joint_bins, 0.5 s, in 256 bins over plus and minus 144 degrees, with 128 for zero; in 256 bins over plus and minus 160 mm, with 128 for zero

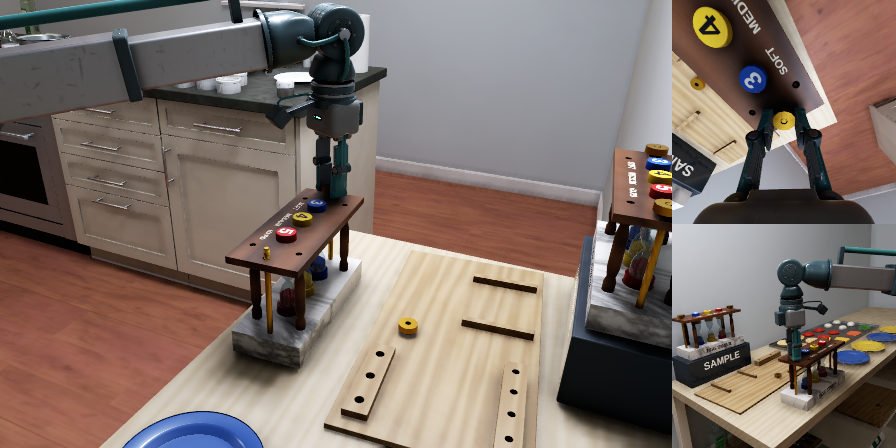R joints -43 97 148 148 0 -97 162, 594 516 169, 0 0 -100, -88 47 0, 25. Torso joints 692. Base. Camera 936 -220 488, -37 82 -43, 91 42 1

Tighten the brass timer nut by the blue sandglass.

128 128 127 127 128 128 127 93 128 128 128 128
